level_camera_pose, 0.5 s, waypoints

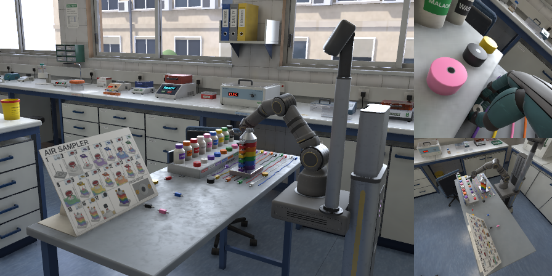R 221 593 2069, -14 99 7, 49 0 87, 11, tips 13 25 104, 18 48 105, 4 49 105. Base. Camera 606, 0 24 97, 100 -1 0
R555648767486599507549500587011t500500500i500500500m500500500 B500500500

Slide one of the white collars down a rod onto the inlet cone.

R556623764485599502518500598000t500509498i500495499m500497499
